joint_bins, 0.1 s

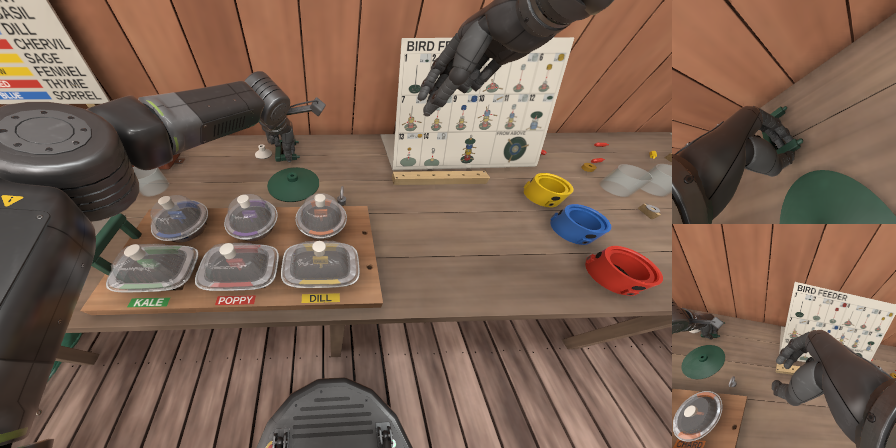R joints 133 50 -86 106 88 -82 82, 528 -164 253, 10 38 -92, 96 -27 0, 26, tips 15 26 124, 24 67 125, 6 67 126, -10 41 66, -22 39 59. L joints 113 11 -113 50 83 -56 51, 749 103 14, 0 0 -100, -100 -9 0, 8, tips 15 -35 124, 24 -59 125, 6 -59 125, -10 -40 61, -21 -40 55. Torso joints 162. Base. Camera 176 -5 394, 63 -3 -77, -4 -100 1

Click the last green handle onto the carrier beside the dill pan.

128 128 128 128 128 128 128 69 128 128 128 128 128 128 128 128 128 128 128 128 128 128 128 128 128 128 128 128 128 128 0 128 128 128 128 128 128 128 128 128 128 127 126 128 127 127 128 128 128 128
